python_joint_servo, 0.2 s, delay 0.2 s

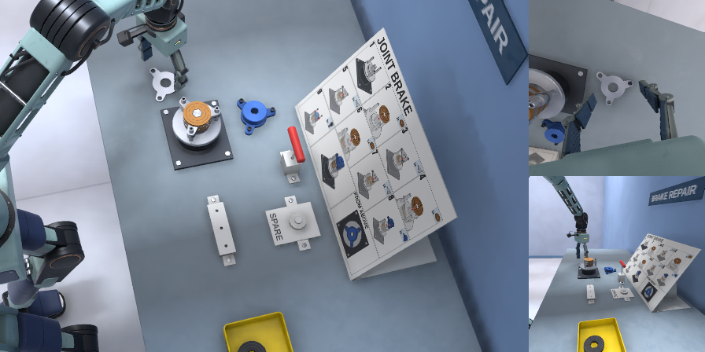R joints -22 42 22 96 -20 46 23, 444 324 871, 0 0 -100, -51 86 0, 95. Torso joints 353. Base. Camera 278 -641 2384, 19 39 -90, 96 -25 9
arm.servo_j([-0.385, 0.737, 0.383, 1.675, -0.356, 0.798, 0.396])
arm.gripper.move(0.095)
torso.move(0.353)
base.move(0.000, 0.000, 0.000)

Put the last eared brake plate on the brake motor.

arm.servo_j([-0.391, 0.757, 0.373, 1.678, -0.363, 0.772, 0.404])
